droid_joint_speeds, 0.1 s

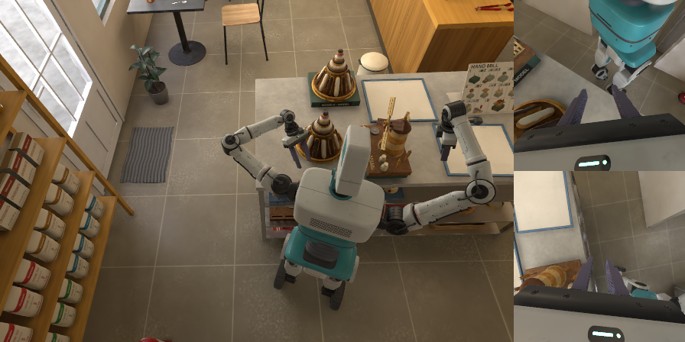R joints 161 44 -130 89 -59 115 117, 381 -366 391, 1 -26 -97, -100 -4 0, 32. L joints 104 70 -97 115 -47 87 -73, 307 205 156, -35 -48 -80, -87 49 8, 60. Torso joints 373. Base. Camera -625 44 1565, 48 22 -85, 35 -94 -4

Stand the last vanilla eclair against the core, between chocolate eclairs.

[0.02, 0.00, 0.01, 0.03, 0.01, 0.00, 0.03, 0.75, 0.15, 0.51, 0.08, -0.08, -0.34, 0.20, -0.04, 0.53, 0.003, 0.000, 0.000, 0.00]
